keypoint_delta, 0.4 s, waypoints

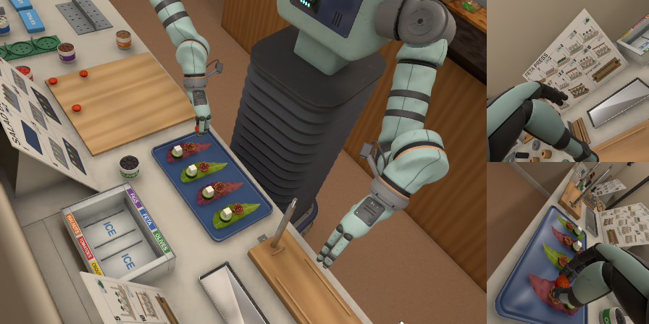R 27 829 796, -1 100 0, 31 0 -95, 17, tips 13 24 104, 18 53 106, 4 54 105. L 283 623 361, 0 100 0, 69 0 73, 81, tips 13 10 103, 18 -89 104, 3 -90 105. Base. Camera 908, 13 76 64, 98 -17 0

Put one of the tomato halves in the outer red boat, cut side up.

R508516497505499487497499516t501508498i500494498m500499500 L500500500 B500500500
